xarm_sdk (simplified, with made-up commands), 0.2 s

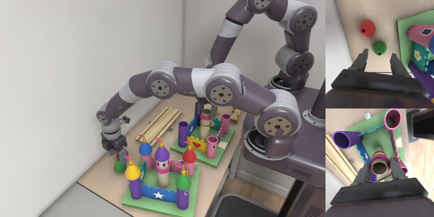R 325 -25 168, 0 0 -100, -99 16 0, 55. L 571 310 79, -1 0 -100, -99 16 1, 64. Base. Camera 62 745 784, 44 -68 -59, -85 -52 -3
right.set_servo_cartesian([325.3, -24.5, 167.7, -179.8, 0.3, -99.2])
right.set_gripper_position(498)
left.set_servo_cartesian([570.7, 309.7, 78.8, 179.6, 0.0, -99.4])
left.set_gripper_position(578)
base.move(0.0, 0.0, 0.0)

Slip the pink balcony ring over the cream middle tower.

right.set_servo_cartesian([325.5, -25.0, 161.9, -179.8, 0.3, -99.3])
right.set_gripper_position(470)
left.set_servo_cartesian([570.7, 309.5, 78.9, 179.6, 0.1, -99.4])
base.move(0.1, 0.0, 0.0)
